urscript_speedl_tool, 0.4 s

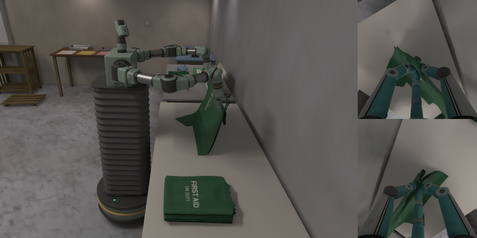R 293 653 1468, 30 96 0, -96 30 -1, 2, tips 0 -10 146, 5 6 144, -6 7 144. L 286 653 2098, 29 96 0, 96 -29 1, 2, tips 0 10 146, 6 -7 145, -5 -7 145. Base. Camera 983, 1 44 90, 100 -2 0

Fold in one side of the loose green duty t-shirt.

speedl(in_tool([0.003, -0.066, -0.047, 0.33, 0.00, 0.00]), a=5) # right
rq_move(255) # right
set_thumb([0.000, 0.000, 0.000]) # right
set_index([0.000, 0.000, 0.000]) # right
set_middle([0.000, 0.000, 0.000]) # right
speedl(in_tool([0.002, 0.065, -0.046, -0.33, 0.00, 0.00]), a=5) # left
rq_move(255) # left
set_thumb([0.000, 0.000, 0.000]) # left
set_index([0.000, 0.000, 0.000]) # left
set_middle([0.000, 0.000, 0.000]) # left
set_base([0.000, 0.000, 0.000])
